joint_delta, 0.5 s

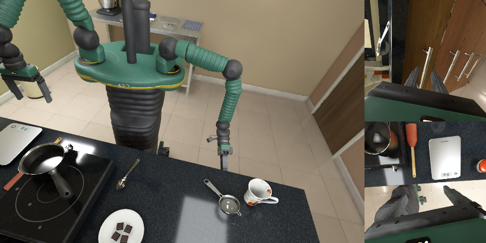R joints 23 8 -6 131 1 42 -29, 334 -342 357, 0 0 -100, 0 -100 0, 110. L joints 74 88 7 90 111 52 -98, 424 543 58, 86 6 -51, -52 9 -85, 36. Torso joints 784. Base. Camera 934 259 881, -72 4 -69, -4 99 11

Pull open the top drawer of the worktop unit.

R500500500501500500499500 L470540517432509474522500 B500500500
